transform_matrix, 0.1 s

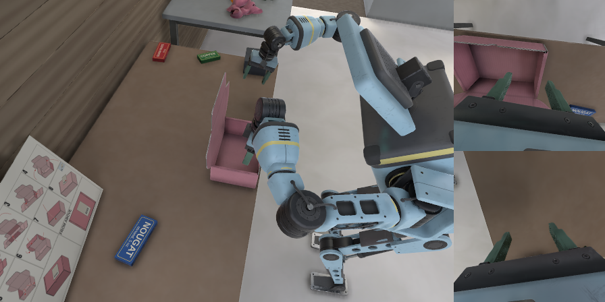R 588 -375 877, 26 4 -97, 95 16 26, 78. L 540 96 930, 17 -2 -99, 12 99 0, 70. Base. Camera 525 801 1762, 8 -64 -77, -98 -20 6
right matrix: -0.165 0.952 0.256 0.588 0.986 0.161 0.035 -0.375 -0.007 0.259 -0.966 0.877; gripper: 0.078
left matrix: -0.978 0.121 0.172 0.540 0.120 0.993 -0.016 0.096 -0.172 0.005 -0.985 0.930; gripper: 0.070
base: 0.000 0.000 0.000

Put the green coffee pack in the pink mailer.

right matrix: -0.167 0.952 0.256 0.588 0.986 0.164 0.035 -0.374 -0.008 0.259 -0.966 0.877
base: 0.000 -0.002 0.002
